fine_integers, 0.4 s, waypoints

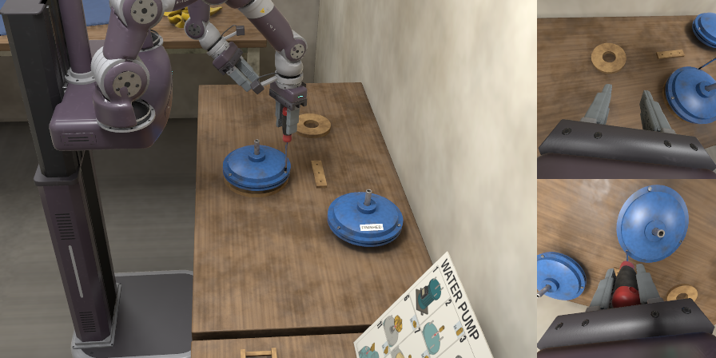R 444 -43 201, 0 -1 -100, -52 86 -1, 33. L 369 249 170, 68 -24 -69, -34 -94 0, 48. Base. Camera 261 -1403 1080, 8 79 -61, 100 -9 2
44386,-4316,20073,8431,-30193,161,3323,36862,24894,16957,27331,-4861,11628,4775,0,0,0

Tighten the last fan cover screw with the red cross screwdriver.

44446,-3817,19885,-6300,-30745,78,2357,36881,24910,16943,27305,-5042,11600,4775,3,5,1
